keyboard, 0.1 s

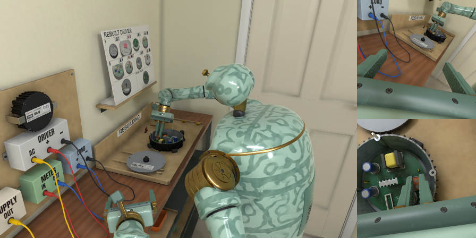R -86 628 1220, -18 87 -46, -93 0 36, 11. L -125 530 618, -16 19 97, 98 -10 18, 110. Base. Camera 677, 1 40 92, 100 -3 0

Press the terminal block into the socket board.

R> f5 x10
